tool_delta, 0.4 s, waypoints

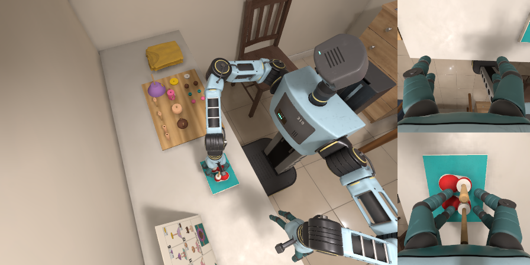R 63 876 256, 7 98 -20, -93 0 -36, 36, tips 19 -26 131, 19 26 131, -19 26 131, -19 -25 131. L 284 735 -8, 0 100 0, -39 0 92, 112, tips 19 66 131, 19 -66 131, -19 -66 131, -19 66 131. Base. Camera 945, -2 89 46, 100 2 0

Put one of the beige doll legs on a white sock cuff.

R494500474500500500501t500500500i500500500m500500501r500499500 L500500500500500500500 B500500500
